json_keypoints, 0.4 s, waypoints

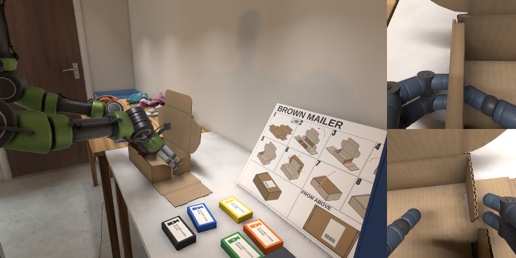R 491 -72 838, 60 -1 -80, -2 -100 0, 72, tips 0 -45 145, 12 44 147, -12 44 146. L 512 134 797, 65 13 -75, -1 -98 -18, 4, tips 0 18 128, 12 -3 130, -12 -1 130. Base. Camera 139 -773 1222, 51 80 -32, 84 -54 -1
{"right": {"points": [419.0, -70.9, 934.0, 491.7, -26.2, 837.9, 490.3, -118.2, 838.0], "thumb": [0.0, -45.0, 145.2], "index": [11.5, 44.2, 146.7], "middle": [-11.5, 43.9, 146.2]}, "left": {"points": [434.6, 118.3, 886.6, 512.4, 122.5, 794.6, 512.6, 145.6, 798.8], "thumb": [0.0, 18.4, 127.6], "index": [11.5, -3.5, 130.3], "middle": [-11.5, -0.9, 129.5]}, "base": [0.0, 0.0, 0.000]}

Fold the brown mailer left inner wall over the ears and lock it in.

{"right": {"points": [365.4, -130.0, 971.0, 445.9, -76.6, 886.3, 449.7, -168.1, 881.9], "thumb": [0.0, -44.6, 145.2], "index": [11.5, 43.5, 146.8], "middle": [-11.5, 43.7, 146.2]}, "left": {"points": [424.7, 116.4, 871.9, 507.7, 123.0, 784.9, 507.7, 142.7, 788.7], "thumb": [0.0, 3.5, 118.1], "index": [11.5, 9.5, 121.7], "middle": [-11.5, 9.6, 122.0]}}
